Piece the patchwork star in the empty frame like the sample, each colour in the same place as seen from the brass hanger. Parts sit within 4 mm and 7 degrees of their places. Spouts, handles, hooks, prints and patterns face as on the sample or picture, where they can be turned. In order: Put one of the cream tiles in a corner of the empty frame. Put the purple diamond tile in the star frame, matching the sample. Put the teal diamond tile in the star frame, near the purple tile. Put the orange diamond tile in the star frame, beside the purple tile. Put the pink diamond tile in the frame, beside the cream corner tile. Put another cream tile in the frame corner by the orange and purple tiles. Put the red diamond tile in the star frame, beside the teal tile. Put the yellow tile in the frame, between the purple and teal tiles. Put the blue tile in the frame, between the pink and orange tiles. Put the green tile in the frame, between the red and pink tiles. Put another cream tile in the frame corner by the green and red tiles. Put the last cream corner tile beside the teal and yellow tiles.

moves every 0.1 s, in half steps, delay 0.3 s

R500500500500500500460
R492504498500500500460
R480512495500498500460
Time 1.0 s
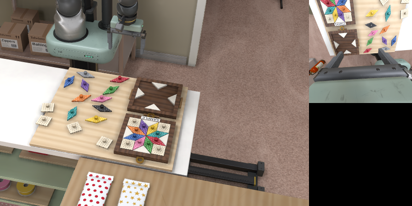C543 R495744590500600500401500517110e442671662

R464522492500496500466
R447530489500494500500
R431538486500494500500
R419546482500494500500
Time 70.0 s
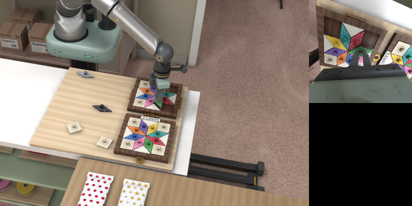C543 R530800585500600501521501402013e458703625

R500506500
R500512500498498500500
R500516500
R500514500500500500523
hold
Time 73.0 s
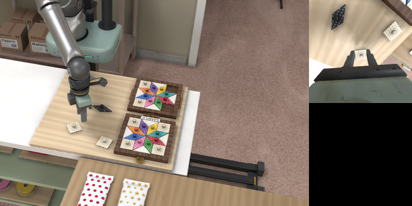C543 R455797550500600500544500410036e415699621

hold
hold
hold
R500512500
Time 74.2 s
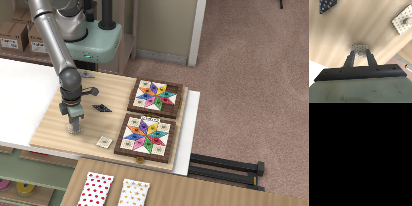C543 R449806547500600500547500412036e410705617

hold
hold
hold
hold
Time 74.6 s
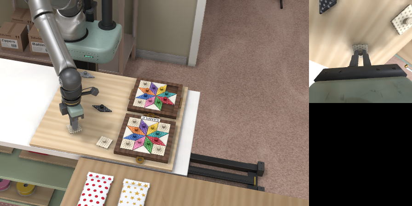C543 R449806547500600500547500412013e410705617

R502482500500502500500
R506462502500506500500
R520454509500512500500
R541458514500514498500
R561460521500516500500
R576466528502516500500
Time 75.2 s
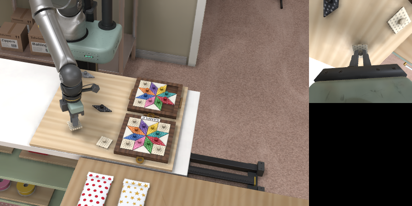C543 R450800547500600499544500410013e411703619

R590480531500516500500
R594496533500516500500
R598500533500516500500
R598500533500516500500
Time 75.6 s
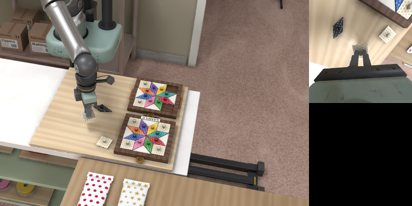C543 R465792553500600500533500405013e418698622

R598500535500516500500
R598500535500516500500
R598500533500516500500
R598500533500516500500
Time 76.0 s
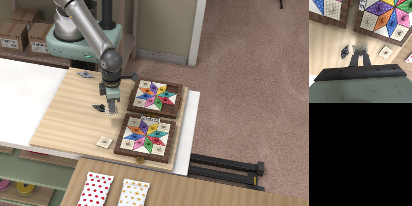C543 R487792560500600500520500402013e430697622

R596500535500516500500
R596500535500516500500
R598502533500516500500
R596504533500516498500
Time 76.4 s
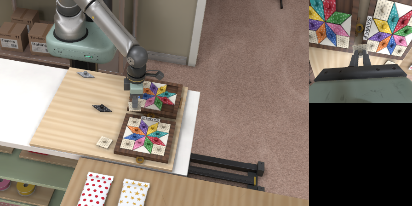C543 R508792568499600500508500400013e444699623

R582508530500516498500
R567512524500516500500
R547522516500516500500
R529528511500514500500
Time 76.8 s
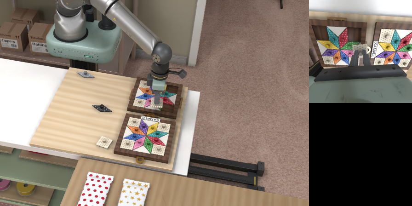C543 R530793575500600500495500400013e459703625

R514526505500510500500
R506522502
hold
R498502498
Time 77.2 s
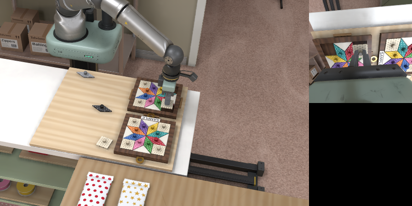C543 R539798579499600500484500401013e467709625

hold
R500500500
R500502500
R500506500e494506492
R500512500e494506492
R498514500e500504496
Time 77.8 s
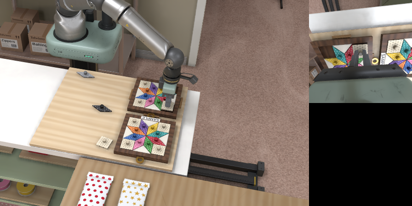C543 R539800579499600500483500401013e468710625

R500514502500500500523
hold
hold
hold
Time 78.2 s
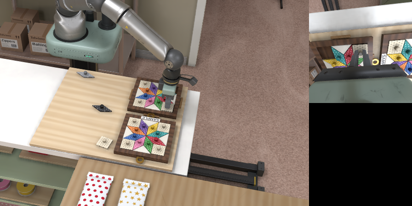C543 R539802579499600500483500401013e468711624

hold
hold
R498484498500502500500
R494468494500504500500
R479464483500504498500
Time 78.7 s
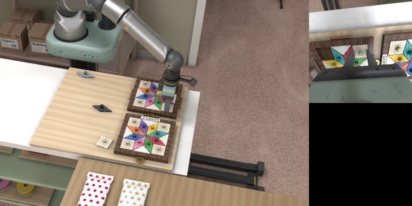C543 R539803579499600500483500401036e468711624

R460470468500506500500
R441478453500506500500
R431486444502506500500
R423494436502508500500
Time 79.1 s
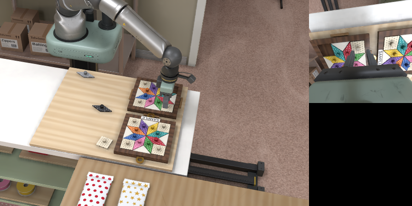C543 R536797576500600500480500402036e466709624

R418498432500508500500
R416500432498506500500
R416500432500506500500
R418500432500506500500
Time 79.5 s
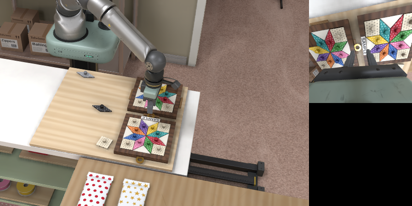C543 R520794563500600501475501403036e457707621

R418502432500506500500
R416506434500506500500
R418512434500506500500
R429516442500506500500
